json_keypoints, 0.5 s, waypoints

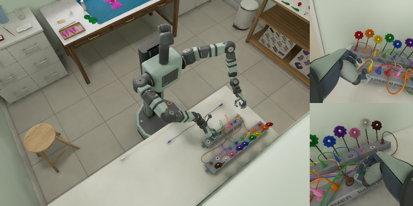R 601 90 56, 55 69 -47, 76 -65 -6, 0, tips 16 30 90, 16 44 91, 5 37 53, -8 36 47. L 543 355 99, 43 -75 -50, -87 -50 0, 12, tips 15 -22 90, 14 -57 91, 5 -36 62, -9 -33 55. Base. Camera 847 -603 1570, -42 27 -86, 58 81 -3
{"right": {"points": [535.0, 7.7, 113.1, 593.9, 96.6, 57.1, 609.0, 83.5, 55.9], "thumb": [15.5, 30.3, 89.8], "index": [16.2, 43.8, 91.3], "middle": [5.1, 37.2, 52.8], "ring": [-8.4, 36.4, 47.2]}, "left": {"points": [491.1, 444.9, 159.4, 528.7, 346.8, 99.3, 556.3, 362.6, 99.3], "thumb": [14.6, -22.2, 90.3], "index": [14.2, -57.0, 91.5], "middle": [5.4, -36.1, 62.5], "ring": [-8.7, -33.5, 55.2]}, "base": [0.0, 0.0, 0.000]}

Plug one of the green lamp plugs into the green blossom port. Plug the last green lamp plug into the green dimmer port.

{"right": {"points": [535.9, 7.6, 114.4, 592.7, 96.5, 56.3, 608.4, 83.2, 54.9], "thumb": [15.7, 37.2, 87.4], "index": [16.7, 37.2, 88.2], "middle": [5.0, 37.3, 52.7], "ring": [-8.4, 36.4, 47.1]}, "left": {"points": [492.7, 445.2, 158.6, 530.2, 347.0, 98.5, 557.9, 362.8, 98.4], "thumb": [14.6, -22.0, 90.9], "index": [14.1, -57.7, 91.5], "middle": [5.4, -36.2, 62.6], "ring": [-8.7, -33.9, 54.6]}, "base": [-0.2, 0.0, 0.000]}
